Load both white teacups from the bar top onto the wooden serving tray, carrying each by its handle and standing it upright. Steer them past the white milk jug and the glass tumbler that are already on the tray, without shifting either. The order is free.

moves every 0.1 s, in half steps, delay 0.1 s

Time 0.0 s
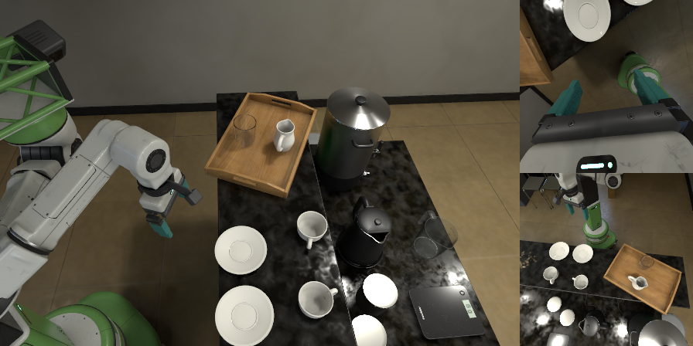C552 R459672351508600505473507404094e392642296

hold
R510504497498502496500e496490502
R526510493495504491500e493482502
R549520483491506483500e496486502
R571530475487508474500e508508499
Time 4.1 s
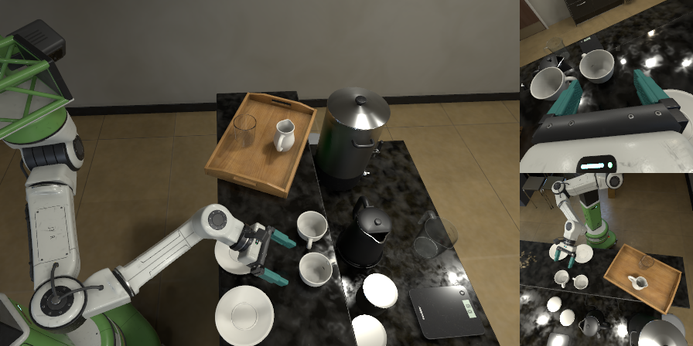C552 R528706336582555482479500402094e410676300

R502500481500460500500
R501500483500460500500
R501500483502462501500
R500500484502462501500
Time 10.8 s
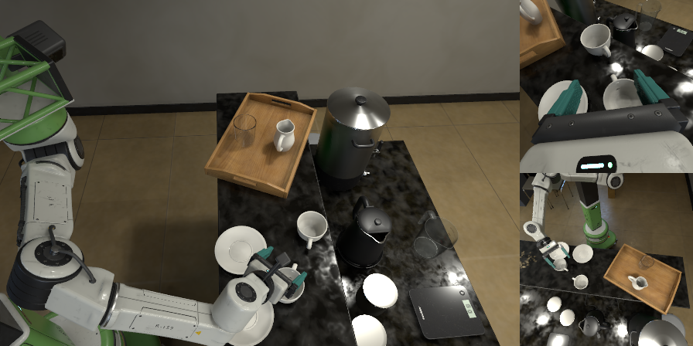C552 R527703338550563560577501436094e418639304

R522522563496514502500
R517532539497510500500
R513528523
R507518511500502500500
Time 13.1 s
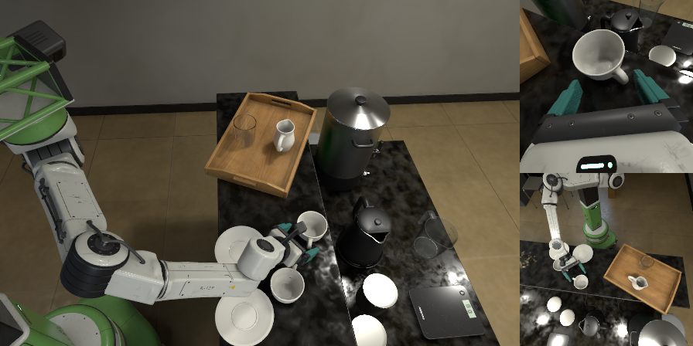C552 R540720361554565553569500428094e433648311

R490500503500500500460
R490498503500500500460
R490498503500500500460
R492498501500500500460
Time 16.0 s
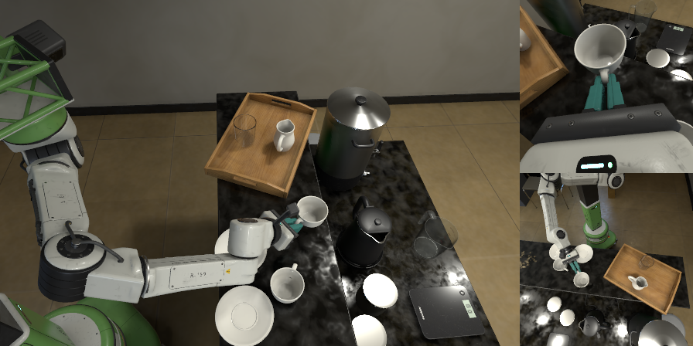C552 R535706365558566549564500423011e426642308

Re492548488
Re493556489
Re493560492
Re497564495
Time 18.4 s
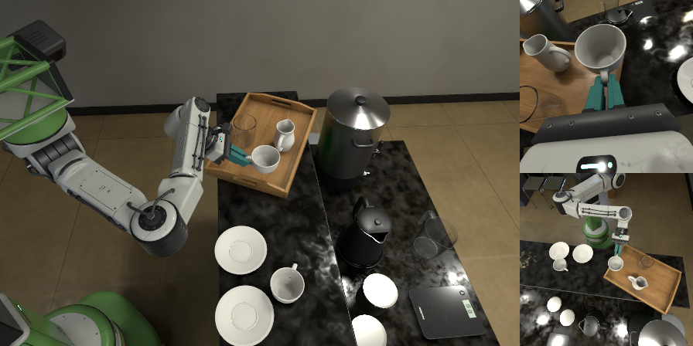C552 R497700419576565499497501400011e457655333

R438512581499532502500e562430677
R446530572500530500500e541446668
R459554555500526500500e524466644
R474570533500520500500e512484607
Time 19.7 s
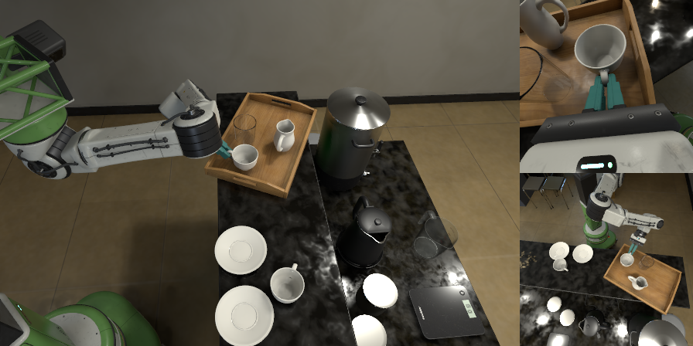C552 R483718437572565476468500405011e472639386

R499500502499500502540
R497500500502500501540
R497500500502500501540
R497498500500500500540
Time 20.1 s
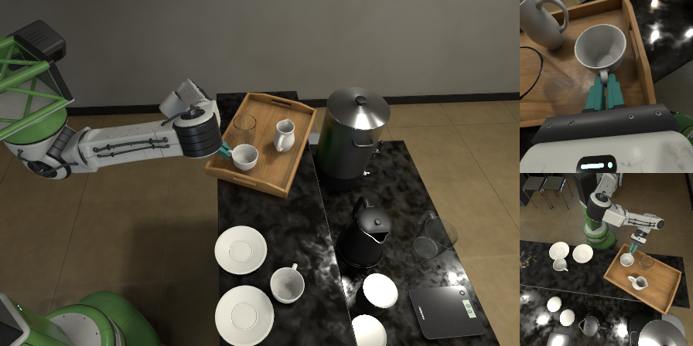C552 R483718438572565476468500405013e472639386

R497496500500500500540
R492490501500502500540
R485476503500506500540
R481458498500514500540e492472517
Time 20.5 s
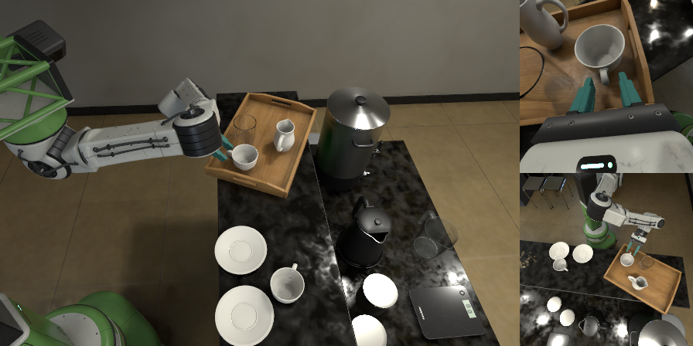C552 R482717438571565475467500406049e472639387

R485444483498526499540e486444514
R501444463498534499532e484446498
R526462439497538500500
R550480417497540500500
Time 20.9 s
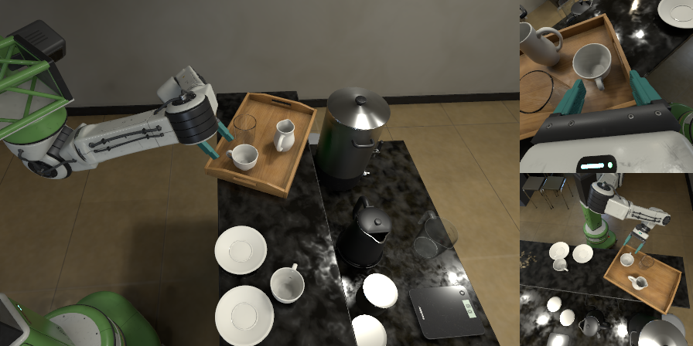C552 R480706433566565461450500414085e469630388

R561488408498540499500
R563492407498538499500
R563494407498538499500
R565494406497538498500
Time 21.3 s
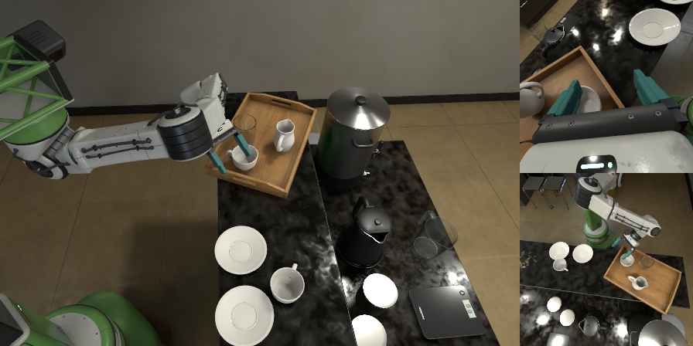C552 R493704414552564444427499432094e468629375

R563492407497538498500
R562492409498538499500
R562494409498538499500
R562494409498538499500
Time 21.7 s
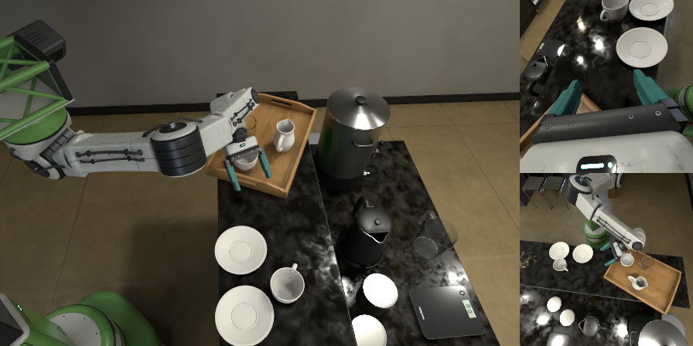C552 R506703394534563430411499455094e466629365

R561492410498538499500
R561492410497538498500
R561494410497538498500
R560496412498538499500
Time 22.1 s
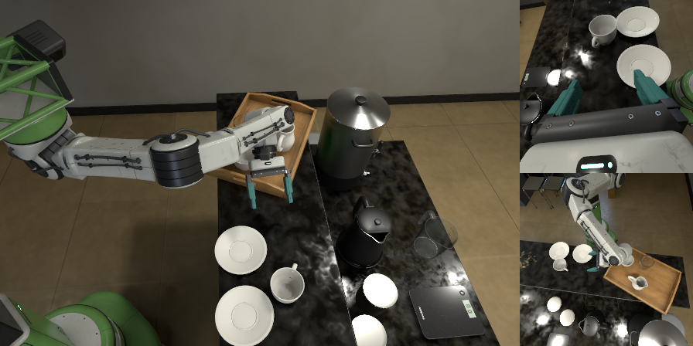C552 R519701375513561422402499482094e466632360

R557500412498538499500
R549512419497534498500
R533528432497526498500
R517536450498516499500
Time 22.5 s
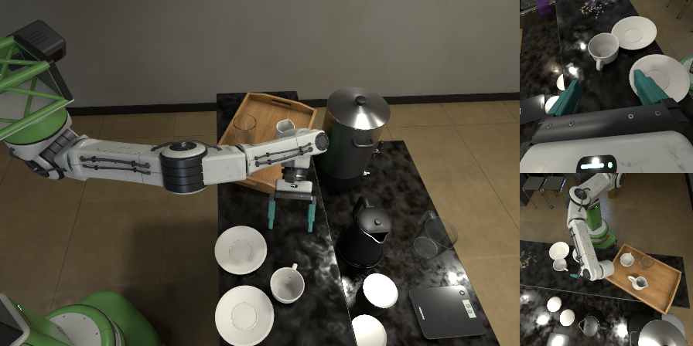C552 R530703357493560421400499509094e468640361

R506532469498508499500
R501522486498504499500
R499510494
hold
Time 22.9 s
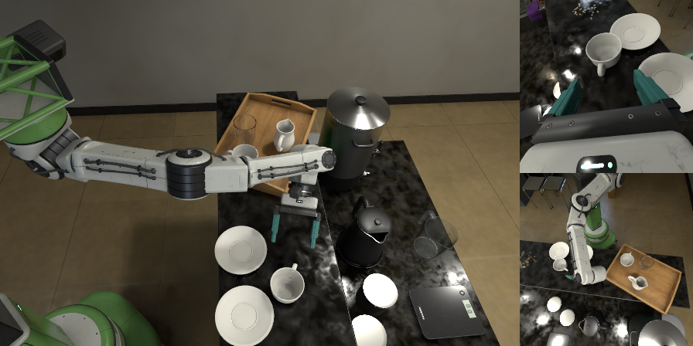C552 R531709351487560421401500515094e469646362

hold
hold
R499510492501500498460
R497524478501500498460
R495540461500498500460
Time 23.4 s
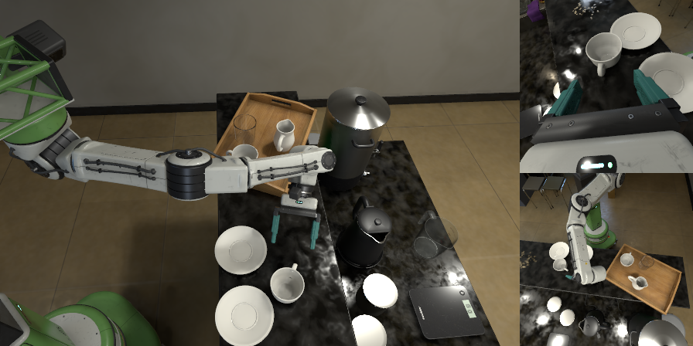C552 R531709350488560421401500515094e469646361

R494548452
R495544455
R496532469500500500460
R494516485500500500460
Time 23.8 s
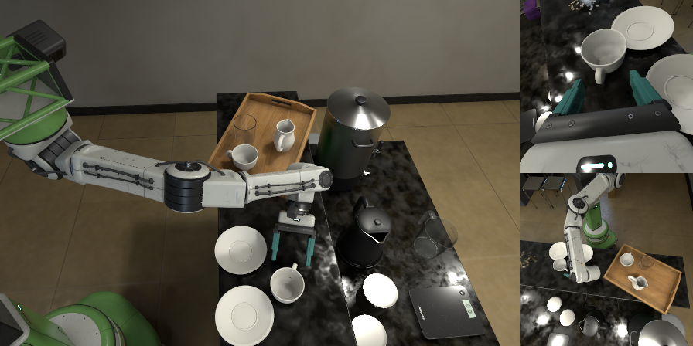C552 R530717342489560421401500514081e468651356

R494504495500500500460
R494500501500500500460
R496500502500500500460
R496498502500500500460
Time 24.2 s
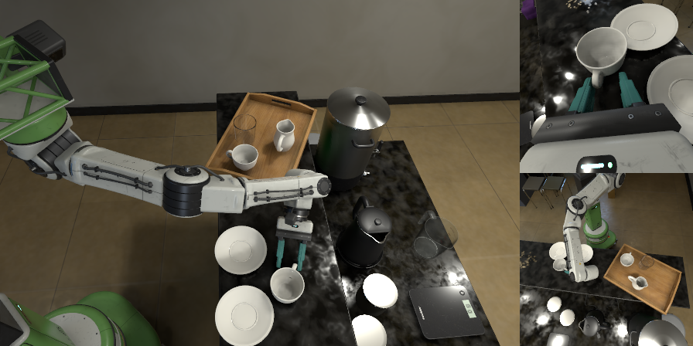C552 R529721340489560421401500514041e468652354

R497498500
hold
hold
R499486502502496501500
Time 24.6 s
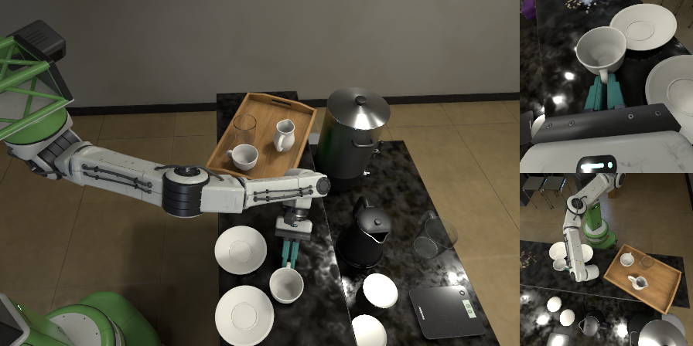C552 R529721340489560421401500514011e467651354

R501470506502492501500
R500450516500486500500
R497442526498482499500
R496448528498484499500
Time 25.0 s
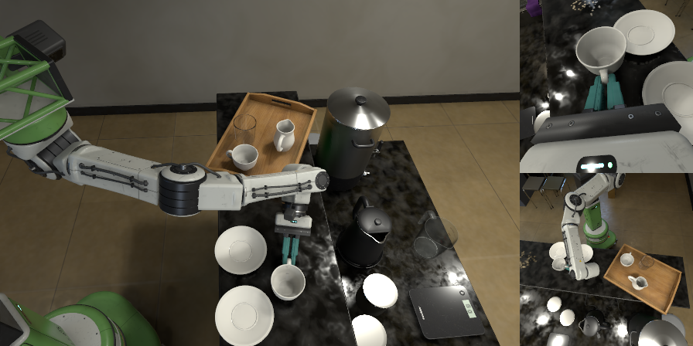C552 R529717341491561421401499510011e466646352

R498464522500488500500
R500482513
hold
hold
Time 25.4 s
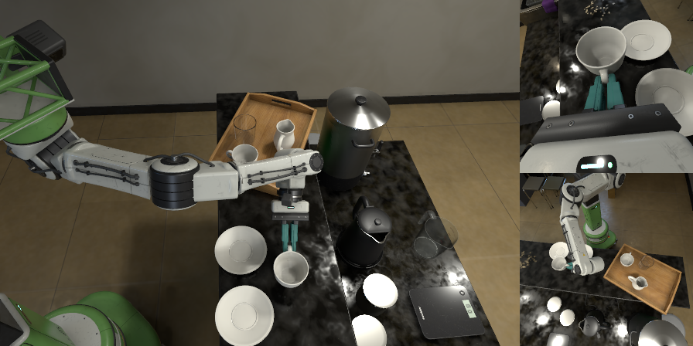C552 R529707346501561420400500499011e464639351

hold
R496494518497494500500
R493490538497488500500
R491486567500482500500
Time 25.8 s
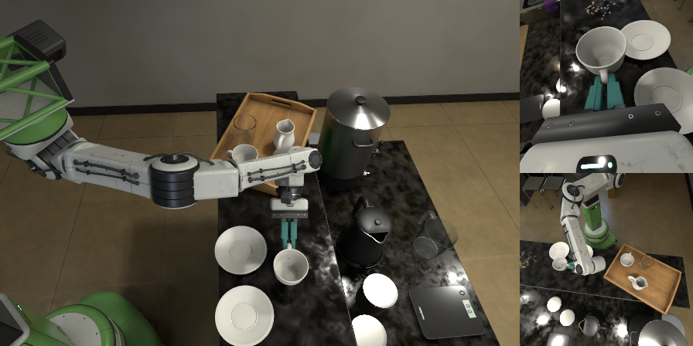C552 R528707348503560420400500497011e464639352

R487484587500476500500
R486480601500472500500
R485478606500470500500
R484478604500470500500
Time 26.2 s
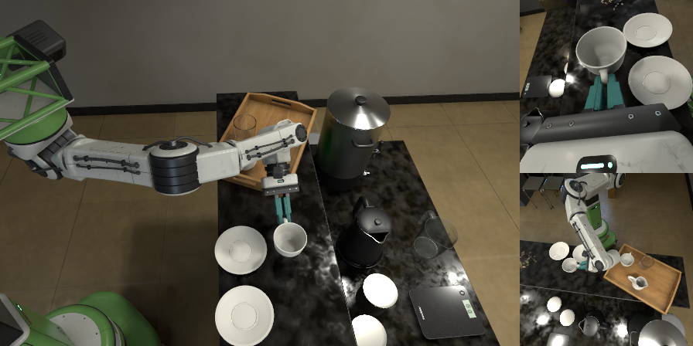C552 R526703367517560422402500479011e465634356

R484478607500472500500
R484480607500472500500
R484480607497470500500
R484478607497470500500
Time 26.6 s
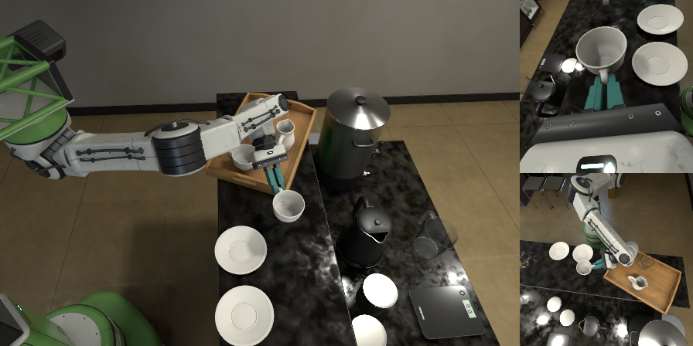C552 R523699389533560428409500458011e466630365

R484478607500470500500
R484478607500470500500
R484478607500470500500
R483478609500470500500
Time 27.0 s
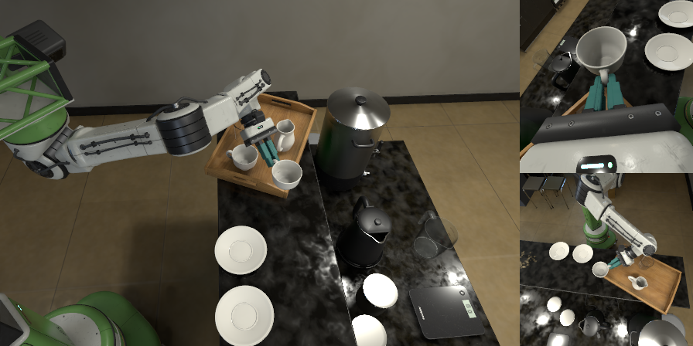C552 R519695412548560436421500439011e467626376

R484480607500470500500
R483480609501470498500
R483480609501470498500
R483478609498470499500
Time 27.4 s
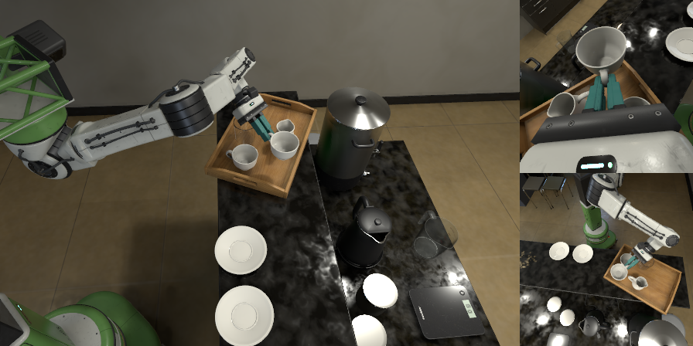C552 R516691436561561449436500423011e467625388

R483478609498472499500
R481478610500470500500
R481482610500470500500
R481488610501468498500
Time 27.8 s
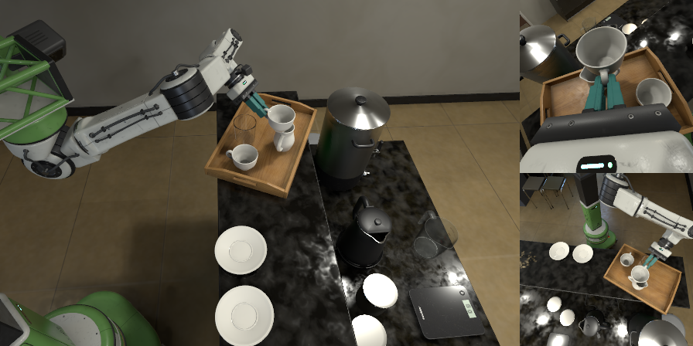C552 R512687459570561463454499411011e466624401

R481502610501466498500
R480522602500464500500
R484542592500462500500
R487568574500462500500
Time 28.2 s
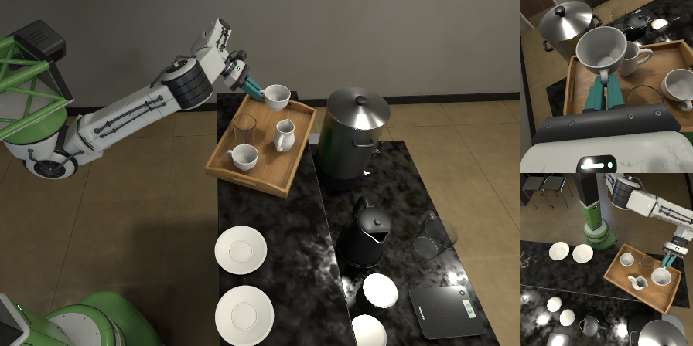C552 R509689481577561481477500403011e464626413

R491586557501464498500
R494598536501470498500
R496598518500474500500
R498580506500482500500
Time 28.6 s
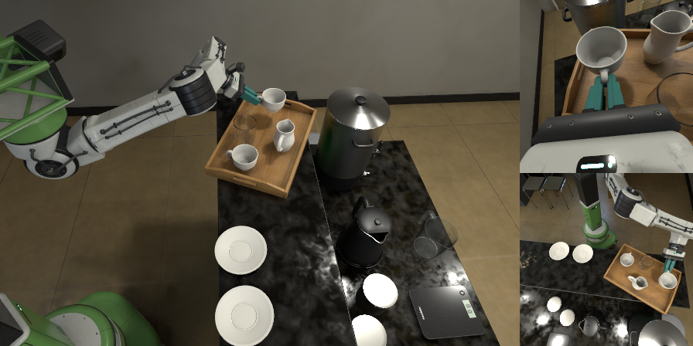C552 R507707492580560501501500400011e466635417

R499556502500488500500
R500532500
R500518497
R500508497
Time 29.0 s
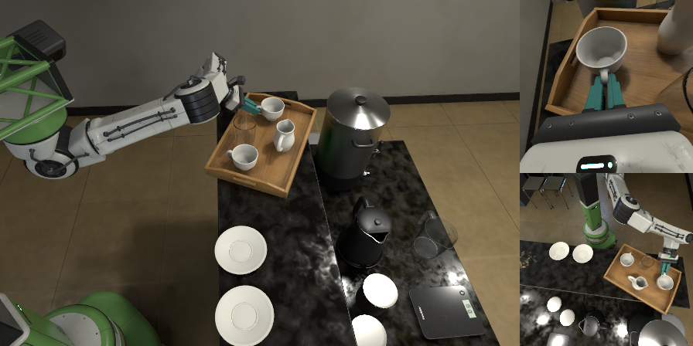C552 R507718493579561507509500400011e468642417

hold
R500500500500500500500
hold
R500500500500500500540
R498500499500500500540
R498500499500500500540
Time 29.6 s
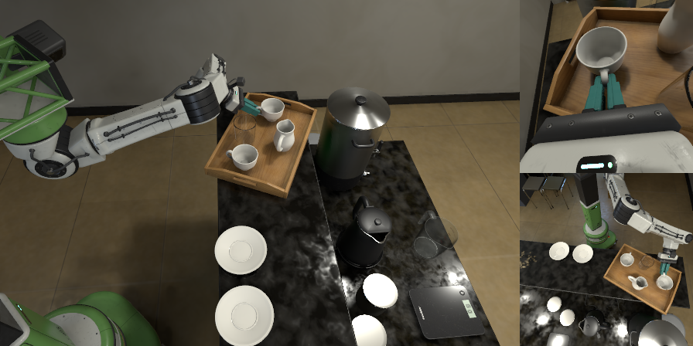C552 R507718493580560507508500400011e468643417

R498498499500500500540
R498498499500500500540
R496496499500500500540
R493494499500500500540
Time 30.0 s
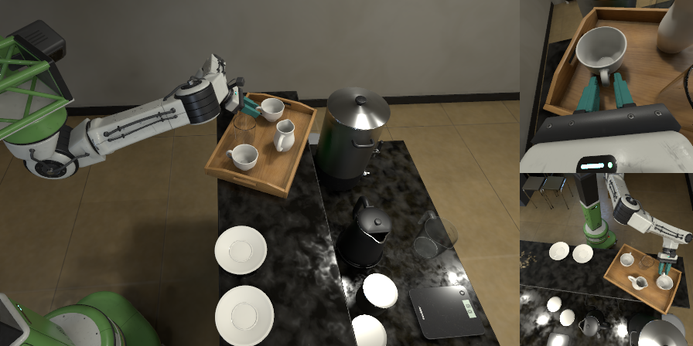C552 R507718493580560507508500400033e468643417

R486480499500500500538
R478462498
R467434497
R457414496
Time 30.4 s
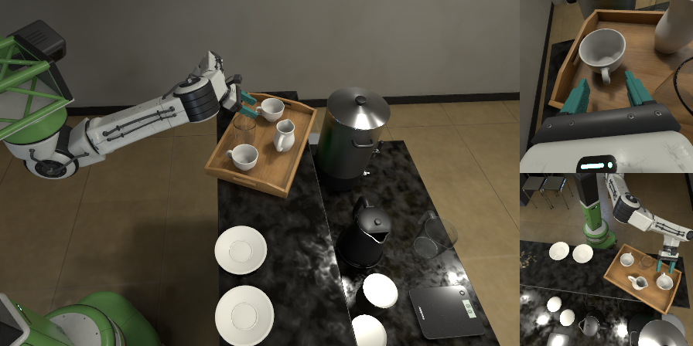C552 R504714493580560507509500400069e467640416

R455402495
R460404496499500502500e493460479
R470422496e499480479
R480446497e502492484
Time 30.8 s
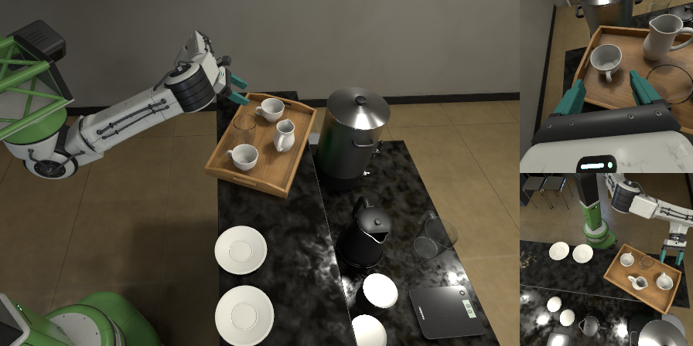C552 R495695492580560507509500400080e465629413

R488470498e501496493
Re501502498
hold
hold
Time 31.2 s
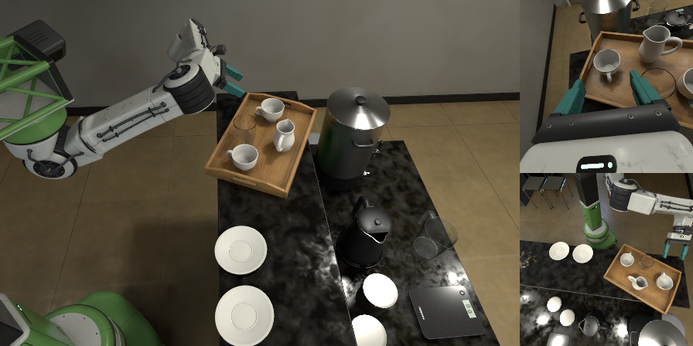C552 R492688491579560507509500400080e465628411

hold
hold
hold
hold
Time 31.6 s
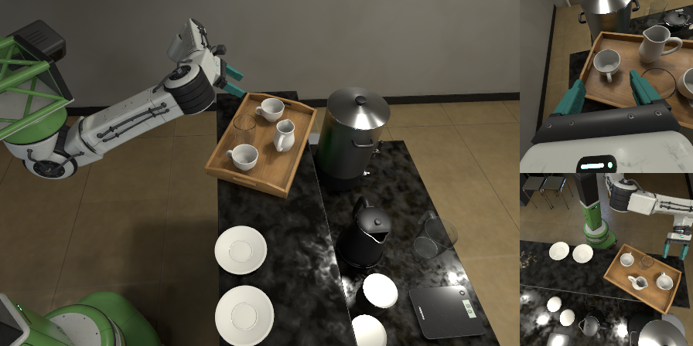C552 R492688492579560507509500400080e465628411

hold
hold
hold
hold
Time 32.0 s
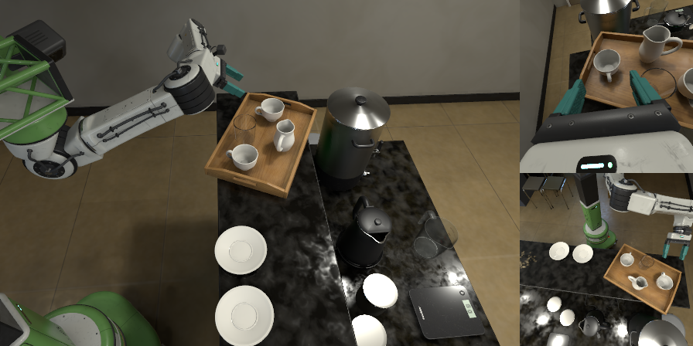C552 R492688492579560507509500400080e465628411

done
